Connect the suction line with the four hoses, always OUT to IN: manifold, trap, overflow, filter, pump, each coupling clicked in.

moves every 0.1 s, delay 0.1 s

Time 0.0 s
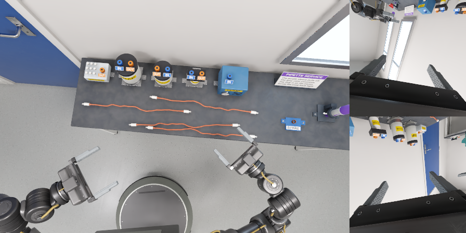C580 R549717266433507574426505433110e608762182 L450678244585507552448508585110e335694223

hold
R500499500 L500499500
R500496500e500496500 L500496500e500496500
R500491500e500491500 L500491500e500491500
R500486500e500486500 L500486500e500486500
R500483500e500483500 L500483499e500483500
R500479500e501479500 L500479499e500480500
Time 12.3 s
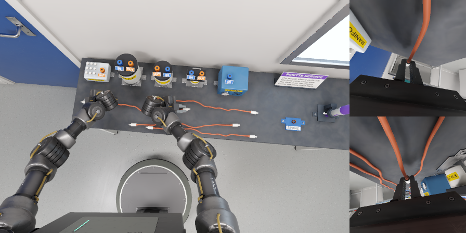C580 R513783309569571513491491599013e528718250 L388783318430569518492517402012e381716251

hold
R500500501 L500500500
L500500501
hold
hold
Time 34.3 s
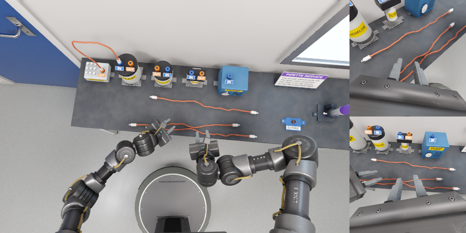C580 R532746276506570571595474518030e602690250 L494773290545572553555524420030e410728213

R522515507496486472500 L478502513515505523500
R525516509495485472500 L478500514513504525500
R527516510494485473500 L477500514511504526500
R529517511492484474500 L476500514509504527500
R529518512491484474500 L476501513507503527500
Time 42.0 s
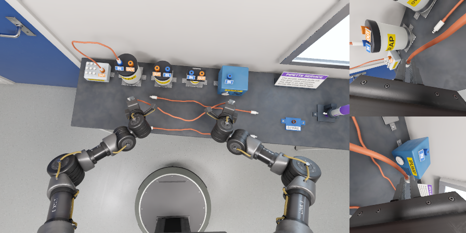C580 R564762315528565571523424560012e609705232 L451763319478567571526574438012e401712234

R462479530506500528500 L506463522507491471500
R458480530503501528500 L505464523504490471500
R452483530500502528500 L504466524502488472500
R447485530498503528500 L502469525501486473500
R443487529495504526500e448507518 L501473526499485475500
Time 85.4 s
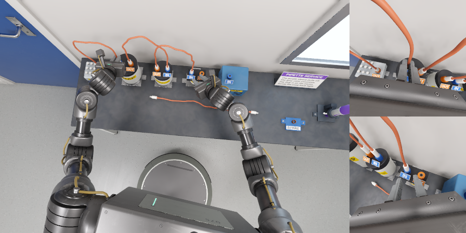C580 R527757340463568563586500551030e579723237 L438739358507565575600500491019e409726250

hold
hold
Le491496502
Le483491504
L500500499e480489505
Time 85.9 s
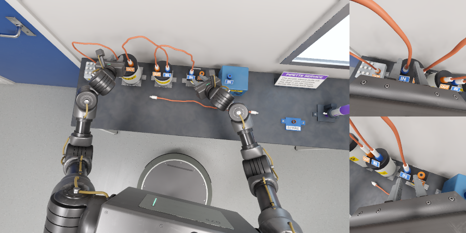C580 R527757339463568563586500551030e579723237 L438739358507565576600500491030e405724250

L499498488e484494496
R501501499500500499500 L499495474500500501500
R510502491504499492500 L503498465498503509500
R521503479509497483500 L510504465496506520500e494501490
R530505472510495476500 L517511468494510526500e491494501
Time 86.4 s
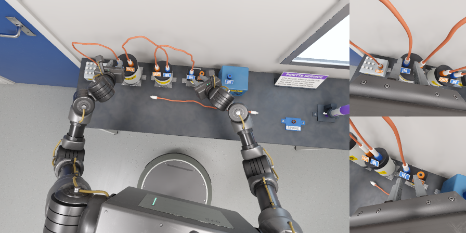C580 R529758337467569565585491552030e584724233 L438739348503567574599508489030e399723246

R534507472509495473500 L521515470492512527500e490490512
R536508475507495471500 L522519473491514527500e497491519
R538510476505495470500 L523522477490515527500e510497519
R540509479502496470500 L526525481489517526500e521503516
R542510480499497470500 L529527484488518525500
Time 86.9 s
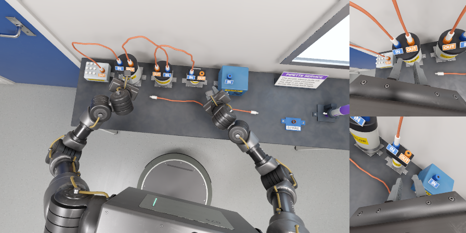C580 R549762323499569572560443556030e604720227 L450749333484574565576551460030e399720254

R543511482496497471500 L529528487488518523500
R544512484493498471500 L528530490488519523500
R544513486490499472500 L527531493487519523500
R543514487487500473500 L526532496487518523500
R543516488483501474500 L525532497486517522500
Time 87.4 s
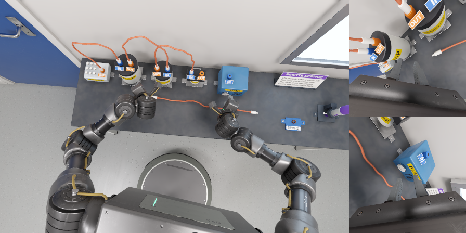C580 R569767315528571564528430565030e614710234 L463762328473578557537562431030e416722262

R542516489480502475500 L523530498485517523500
R539517490477503478500 L520529499483515522500
R537518491475504481500 L517527500482514522500
R534519492473505486500 L513525499480511521500
R530519493471505490500 L509522499478509520500
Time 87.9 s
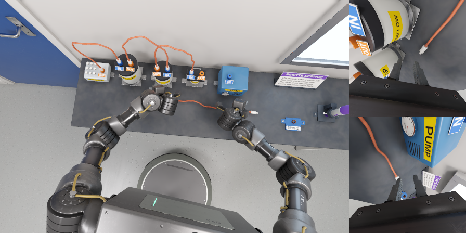C580 R592777309561574530507457590030e605716234 L474779328453578542489542410030e438721270

R525518493472506494500 L506518498477506518500e554484518
R519517493475506497500 L502514497478504515500e551478520
R514514495480505500500 L500509495480502510500
R509510497485504502500 L498506495484500507500
R504505498491503502500 L498503497491499504500
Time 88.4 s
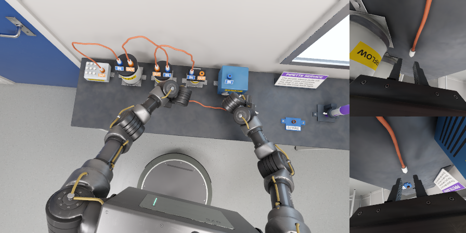C580 R601785306565576495514495599030e591717241 L475785327438576519477505403030e460712279

hold
hold
hold
R500503500 L500503500
R501506500 L500507500500500499500
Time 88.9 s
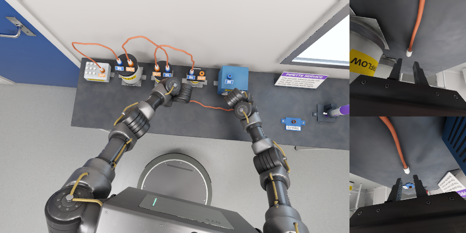C580 R602786306564576490516500599030e590717243 L475786326436575515477500403030e462710279

R501509500 L500509500
R502510500 L499511500
R501512500500499500500 L499512500
R501512500 L499512500
R501511500 L499511500
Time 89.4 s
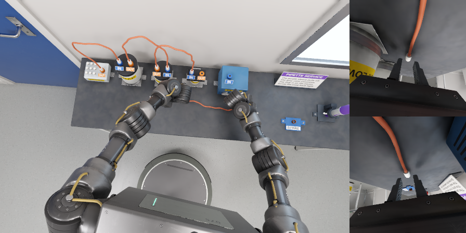C580 R602791306564576490515500599030e587716244 L475791326436575515477500403030e464709280

R501509500 L499510501
R501506500 L499506501
hold
R500500500
hold
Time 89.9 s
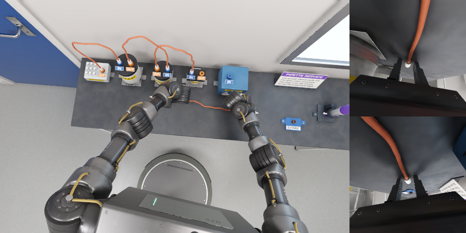C580 R603794306564576490515500599030e586716245 L474794326436576515477500403030e465709280

hold
hold
R500500500500500500470 L500500500500500500470
hold
hold
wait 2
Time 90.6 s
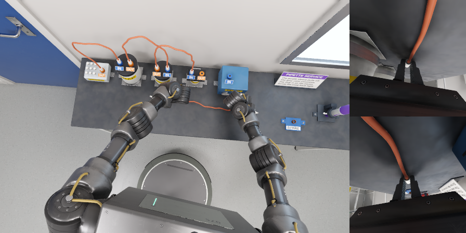C580 R603794306564576490515500599013e586716245 L474794326436576515477500403014e465709280

hold
Le502497501
Le506494503
Le510492504
R499496500501500500500 L501496499
R498489500502500499500 L503489499501500499500
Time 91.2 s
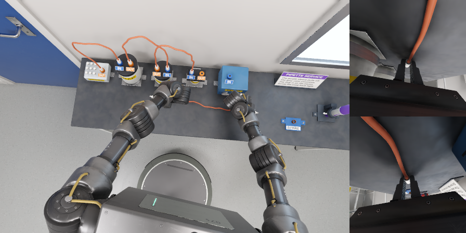C580 R603794306564576491515500599013e586716245 L474794326436576515477500403014e467707281

R497482501504500499500 L504482500504500498500
R497477502508501499500 L504477500508499498500
R497477502511501500500 L503477501511499497500
R497479502513501500500 L504479502513499496500e480517487
R498486501511501500500 L502485502510499496500e484515488
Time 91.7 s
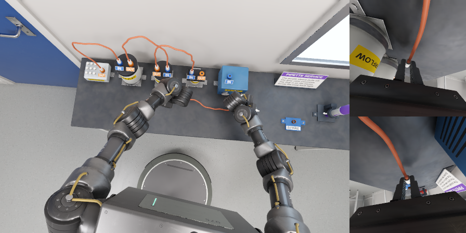C580 R601782307565576503516482597013e595718238 L477783327441576527479518404014e459712279

Le493508493
hold
R500500501
hold
R503498502504500500500 L501498500504499498500
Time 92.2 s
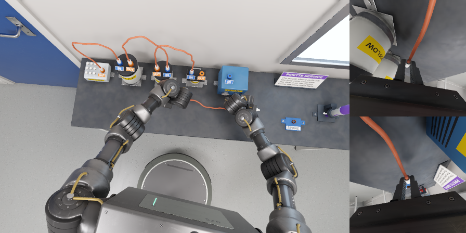C580 R601782307565576505517479596013e597718237 L477782327442576528479520404014e457714277

R507495505511500501500 L502496501509498494500
R511492509519500502500 L504494502513497489500e475513489
R513489513525499505500 L507491503516496485500e468512489
R514486515527499508500 L511487502517496481500
R513484517527499512500 L516484501517496478500
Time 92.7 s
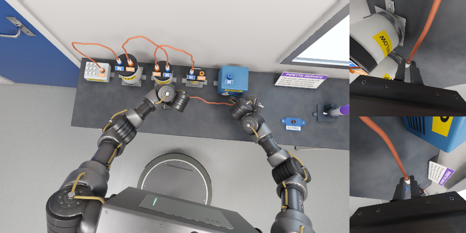C580 R606777313560574530519450585013e611715231 L480778328456579543491544411014e445719273

R510482519526498516500 L522481500515497475500
R507480521524498518500 L526479499512498474500
R503478523523498521500 L532476499509499472500
R498477524520498524500 L536474498507499471500
R493476525517498526500 L541473499504499470500
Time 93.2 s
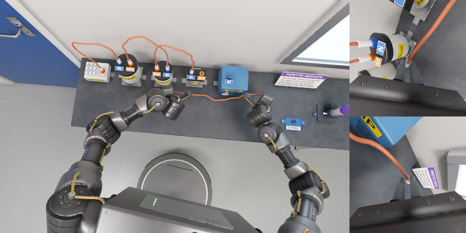C580 R609767324534570562538429559013e621714219 L494767328491581558521559422014e431717275

R487476526514499527500 L545472500500498469500
R480478526510500528500 L547473503497496469500e498491510
R473480525507500529500 L548475506496493470500
R465483523504501530500 L546479512495489472500
R459487521501503529500 L543486517495485473500
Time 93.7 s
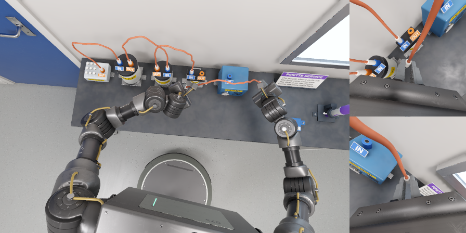C580 R598756336500567574571447547013e613719221 L517754329528578556555536424014e431713279

R454491519498504528500 L537491523496482475500
R452495515496505526500 L529497527498479479500
R454499512495505523500 L522502528499477482500
R459502508495505519500 L515506528500477485500
R465504505495505516500 L510507525501480489500
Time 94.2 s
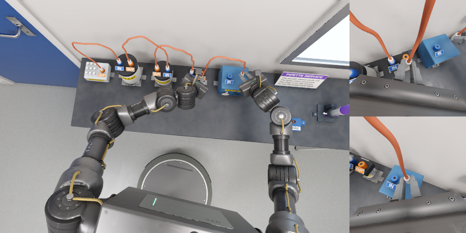C580 R575754344477566572590486542013e598721231 L532753342533569565586506449014e441712281

R473504503496504512500 L505507520502484492500
R482502502497502508500 L502505513501489496500
R492501501 L500503506501495498500
L500501501500498500500
hold
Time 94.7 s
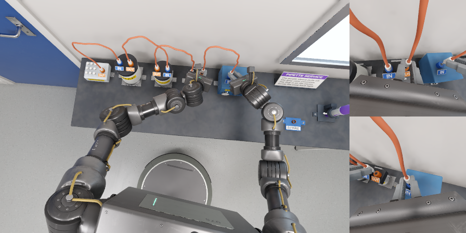C580 R567755345471566570592499539013e592722233 L534755348527566571593500464014e446711282

hold
hold
hold
R501501500501500501500 L499502500500500499500
R502503499 L499504500
R502505499 L499505500501500499500
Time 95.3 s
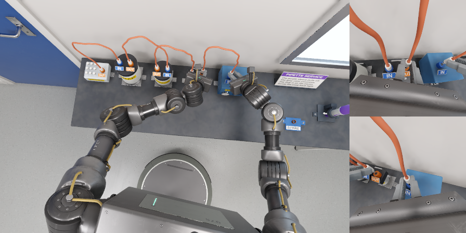C580 R567756345471565570592500539013e592722233 L533756348527565571594499465014e446712281

R501505500500500501500 L500506499
R500507500 L500507500500500500500
R500509500499500500500 L500509500
R499511499 L500510501498500501500
R500514500498500499500 L499514501e503500500
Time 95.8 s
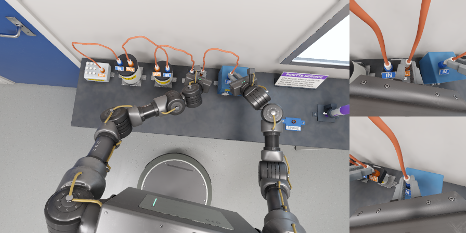C580 R567759345470564570592500539013e592722233 L534759348528565571593499465014e447712281

R501518501496500500500 L498517502497500502500
R501520501495500499500 L497520503496500503500
R501524501495500499500 L497524503
R501524501495500499500 L497526504
R501525501494500499500 L497524504496500504500
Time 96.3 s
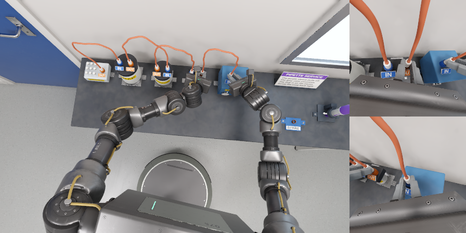C580 R567761345470564570592501539013e592722234 L534760348528565571594499465014e448712281

R501526501 L497524504
hold
R501525501 L497523504
R501519501494500499500 L498518503496500502500
R501513501496500499500 L498512502497500502500
R501507500498500499500 L499507501498500501500
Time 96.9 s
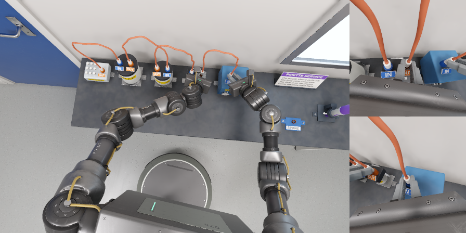C580 R567761345470564571592501539013e592722233 L534760348528565571594499465014e448712281

R501502500499500499500 L499503500499500500500
R500499500500500499500 L499500500
R500497500 L500498499500500500500
hold
hold
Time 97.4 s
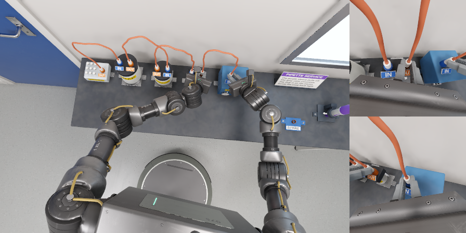C580 R567761345470565570592500539013e592723232 L534760348528565571593499464014e447712281

hold
R500497500501500500527 L500498499500500500527
hold
hold
hold
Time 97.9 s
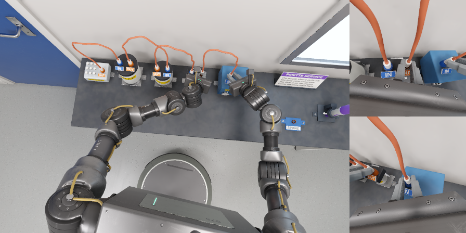C580 R567760345470564571592500539039e592723232 L534760348528565571593499464034e447712281

hold
hold
R501500498 L499500499
R505498489 L495498489
R508495478 L492495478
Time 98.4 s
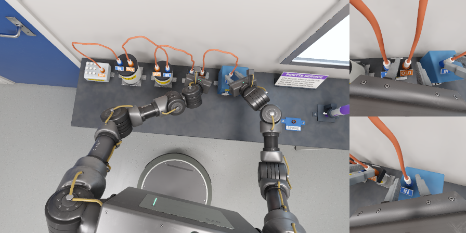C580 R567760344470564571592500539040e593723230 L533760347528565571593499465041e446713281

R505491467 L491491467501500500500
R500489460 L492487461501499500500e482497503
R497489459 L493487459
R495489462 L494488463
R495490469 L495492469
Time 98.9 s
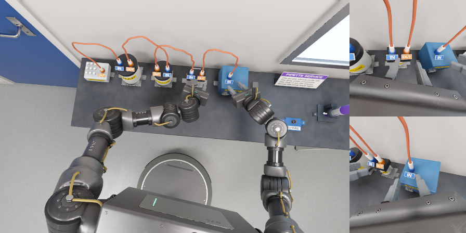C580 R569755326470564571592500539040e596729214 L529754329527564572594499465041e437711282

R495492477 L496494475499501500500
R497496487 L497497486
L499499495
hold
hold
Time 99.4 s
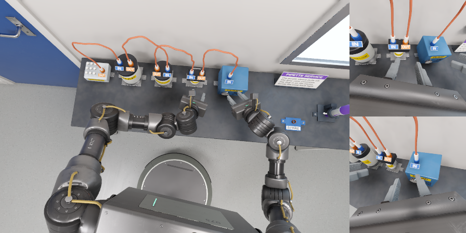C580 R567752318470564571592500539040e597730209 L528752321528565571593499464041e436709284

hold
hold
hold
hold
hold
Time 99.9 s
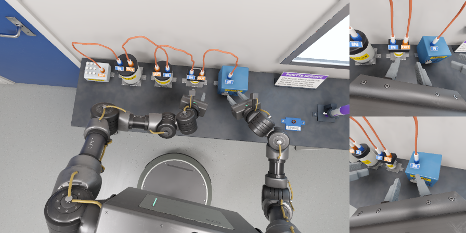C580 R567752318470564571592500539040e597730209 L528752321528565571593499464041e436710284

hold
hold
hold
hold
hold
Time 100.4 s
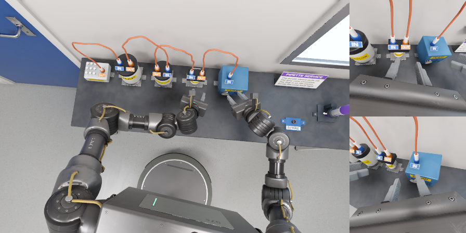C580 R567752318470564571592500539040e597730209 L528752321528565571593499464041e436710284

hold
hold
hold
hold
hold
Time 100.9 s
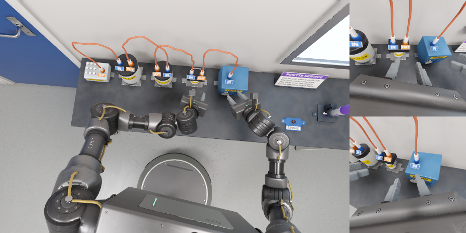C580 R567752318470564571592500539040e597730209 L528752321528565571593499464041e436710284

done
